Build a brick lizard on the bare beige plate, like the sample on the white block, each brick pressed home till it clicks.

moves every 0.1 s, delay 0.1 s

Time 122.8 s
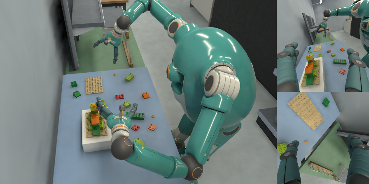C539 R453688567452586517426450545126t500425646i512574647m488574647e518633622 L477669434488507599596524510126t500575645i512426647m488426647e545706386

R499499502501501501500
hold
hold
hold
R510507498498500497500t500507500i500494500m500494500
R520516497497500493500t500512500i500488500m500488500
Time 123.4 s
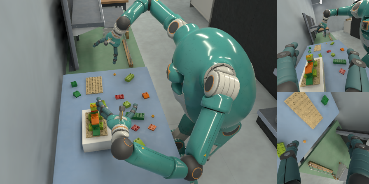C539 R453688568452586519427449545126t500425646i512574647m488574647e518633622 L477669434488507599596524510126t500575645i512426647m488426647e545706386

R530524495495499487500t500511500i500489500m500489500
R537528494493499482500t500509499i500490499m500490499
R540530494492500479500t500507500i500489500m500489500
R540531494492500478500t500506500i500489500m500489500
R537530494493500480500t500506500i500488500m500488500
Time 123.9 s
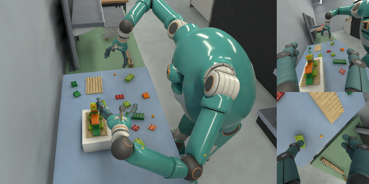C539 R470701565475596509417474549100t500440646i512557647m488557647e522630623 L477669434488507599596524510126t500575645i512426647m488426647e545706386

R532528495494500484500t500506500i500489500m500489500
R522524496496500489500t500507500i500489500m500489500
R511517498498500495500t500508500i500488500m500488500
R504509499499500498500t500509500i500490500m500490500
R501503500t500509500i500495500m500495500
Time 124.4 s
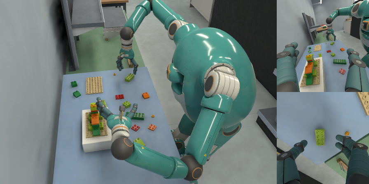C539 R484714563500600500414500551073t500450646i512540647m488540647e522634624 L477669434488507599596524510126t500575645i512426647m488426647e545706386

Rt500509500i500497500m500497500
Rt500509500
Rt500503499i500495499m500495499
Rt500512498i500488498m500488498
Rt500503500i500498500m500498500
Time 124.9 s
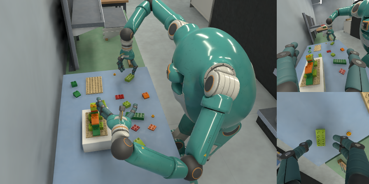C539 R485715563500600500414500551054t500462646i512534647m488534647e522635624 L477669434488507599596524510126t500575645i512426647m488426647e545706386

Ri500503501m500503501
R500501500t500502501i500498501m500498501
R505506501t500505500
R509512502500501500500
R507518501t500505500i500495500m500495500
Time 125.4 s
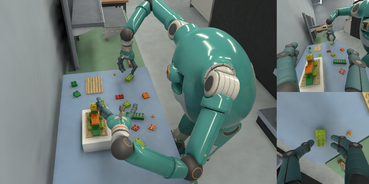C539 R485716563500600500414500550042t500469646i512528647m488528647e522635624 L477669434488507599596524510126t500575645i512426647m488426647e545706386

R502521500500501501500t500505500i500495500m500495500
R500518500t500505500i500495500m500495500
R500511500500500500500t500505500i500495500m500495500
R500505500t500505500i500495500m500495500
Rt500505499i500496499m500496499
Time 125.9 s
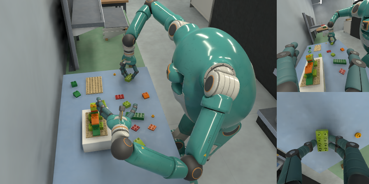C539 R487725563500600500414500552029t500476646i512522647m488522647e521640624 L477669434488507599596524510126t500575645i512426647m488426647e545706386

Rt500517493i500487495m500487495
R500502500t500528487i500478491m500478491
Rt500531485i500476490m500476490
Ri500476490m500476490
R500499500t500530485
R499488499
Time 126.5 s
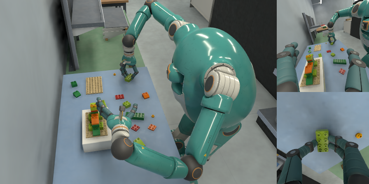C539 R487725563500600500414500552025t500478645i512520646m488520646e521640624 L477669434488507599596524510126t500575645i512426647m488426647e545706386

R495475498500502500500
R481470492500508502500
R466473485500515505500
R459483481499520512500
R460493481498522520500
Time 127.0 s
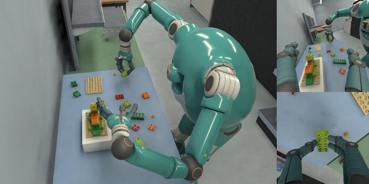C539 R479714560496600500421497561025t500478645i512520646m488520646e518640623 L478669434488507599596525510126t500575645i512426647m488426647e545706386

R462498481495522523500
R462499480491522522500
R460500480487523517500e489521492
R459501480485522509500
R460501481489520492500
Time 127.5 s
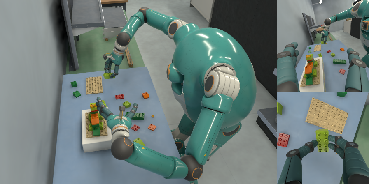C539 R457712549462592497457485589025t500478645i512520646m488520646e510652618 L477669434488507599596524510126t500575645i512426647m488426647e545706386

R463502482494517477500
R466503483499513472500
R471507485503510473500
R482511490503507482500
R491513495502504493500
